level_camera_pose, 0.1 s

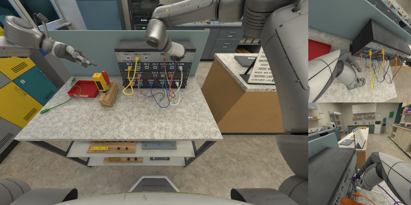R 128 284 610, 7 80 59, 99 0 -12, 2, tips 16 35 135, 18 57 136, 7 49 67, -11 46 60. L -311 250 486, 85 42 -31, 0 -59 -81, 12, tips 15 -31 134, 17 -70 135, 7 -47 80, -11 -43 71. Base. Head 0 48. Camera 1411, 0 74 67, 100 0 0
R532571402507580559599500488002t500500500i500500500m500500500r500500500 L422563371585542469500441419012t500500500i500500500m500500500r500500500 B500500500 E500500

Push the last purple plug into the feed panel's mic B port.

R532571403507580559599500488000t502517495i503483494r500499501 L422563372585542469500441419012m499500500 E500499
